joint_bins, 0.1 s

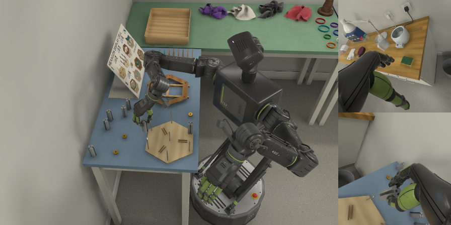R joints 96 47 -75 115 65 -98 74, 489 -187 1075, 0 0 -100, 98 -20 0, 20, tips 15 27 124, 24 61 126, 7 64 126, -10 43 56, -22 42 51. L joints 125 49 -80 72 86 -98 22, 523 341 1286, -1 0 -100, -100 0 1, 96, tips 15 12 123, 21 -106 124, 4 -106 125, -13 -107 122, -28 -104 102. Torso joints 400. Base. Camera 910 681 2207, -36 -56 -75, -82 57 -3

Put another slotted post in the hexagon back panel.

126 128 127 129 126 129 129 15 128 128 128 128 128 128 128 128 128 128 128 128 128 128 128 128 128 128 128 128 128 128 255 128 128 128 128 128 128 128 128 128 128 128 128 128 128 128 128 128 128 128
